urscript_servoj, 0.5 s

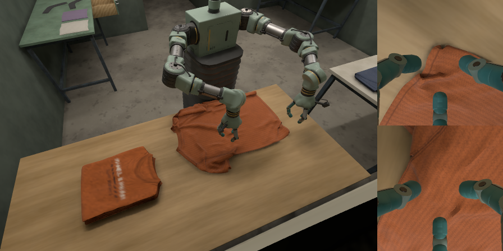R joints 95 35 -106 86 -116 87 34, 583 -215 117, 11 -1 -99, -98 14 -11, 48, tips 0 -32 146, 27 16 146, -28 16 146. L joints 88 23 -92 64 -125 94 -19, 664 167 132, 19 -1 -98, 83 -54 16, 48, tips 0 32 147, 27 -16 146, -28 -16 146. Torso joints 370. Base. Camera 970 -626 893, -55 26 -79, 45 89 -2
servoj([1.6512, 0.6086, -1.8471, 1.4986, -2.0262, 1.5187, 0.5984]) # right
rq_move(169) # right
set_thumb([0.000, -0.032, 0.146]) # right
set_index([0.027, 0.016, 0.146]) # right
set_middle([-0.028, 0.016, 0.146]) # right
servoj([1.5343, 0.3950, -1.6001, 1.1103, -2.1892, 1.6349, -0.3301]) # left
rq_move(169) # left
set_thumb([0.000, 0.032, 0.147]) # left
set_index([0.027, -0.016, 0.146]) # left
set_middle([-0.028, -0.016, 0.146]) # left
set_torso([0.370])
set_base([0.000, 0.000, 0.0000])

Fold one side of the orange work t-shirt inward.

servoj([1.5728, 0.5312, -1.8371, 1.0981, -1.9611, 1.4315, 0.2835]) # right
rq_move(170) # right
set_index([0.028, 0.016, 0.146]) # right
servoj([1.4883, 0.2893, -1.6365, 0.8917, -2.1173, 1.6777, -0.5025]) # left
set_thumb([0.000, 0.032, 0.146]) # left
set_index([0.028, -0.016, 0.146]) # left
set_base([0.000, 0.000, 0.0005])
